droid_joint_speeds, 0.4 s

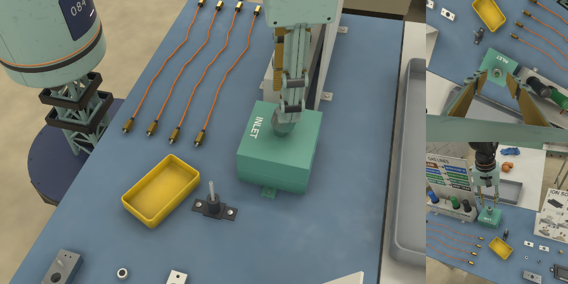R joints 24 39 107 0 34 -44, 711 -306 167, 0 0 -100, -33 94 0, 60. Torso joints 165. Camera 785 -800 646, -25 59 -76, 95 30 -7

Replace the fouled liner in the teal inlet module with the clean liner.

[0.00, 0.09, 0.03, -0.01, -0.12, -0.18, 0.66, 0.000]
